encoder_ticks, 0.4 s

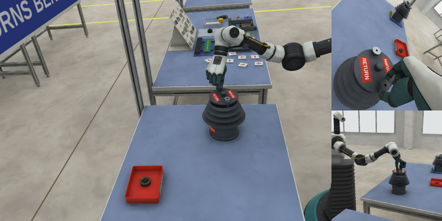R joints 58 34 63 53 -99 -47, 589 -440 224, 0 0 -100, 75 66 0, 11, tips 15 28 124, 15 66 125, 6 43 73, -10 40 66, -21 39 59. Torso joints 348. Base. Camera 1152 620 923, -22 -80 -56, -93 34 -12
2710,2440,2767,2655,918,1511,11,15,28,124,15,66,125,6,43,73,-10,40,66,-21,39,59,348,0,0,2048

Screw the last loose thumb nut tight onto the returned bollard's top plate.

2679,2447,2819,2645,940,1588,0,16,43,120,18,50,121,6,43,68,-10,40,61,-20,39,55,348,0,0,2048
